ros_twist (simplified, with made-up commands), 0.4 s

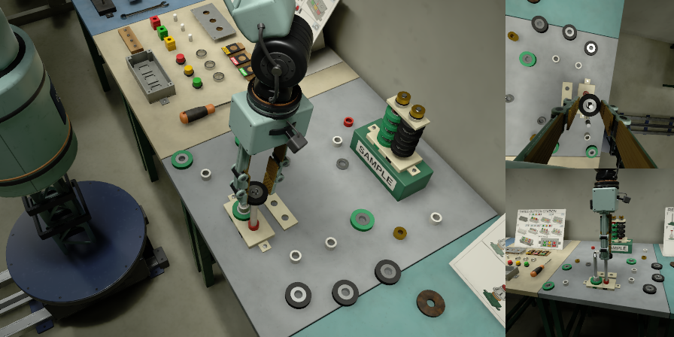R 430 -549 175, -13 0 -99, -99 0 13, 54. Camera 159 -1014 970, 29 52 -81, 87 -49 0

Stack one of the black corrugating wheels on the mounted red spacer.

twist: {linear: {x: -0.008, y: 0.001, z: -0.017}, angular: {x: 0.00, y: -0.18, z: 0.02}}
gripper: {position: 0.046}
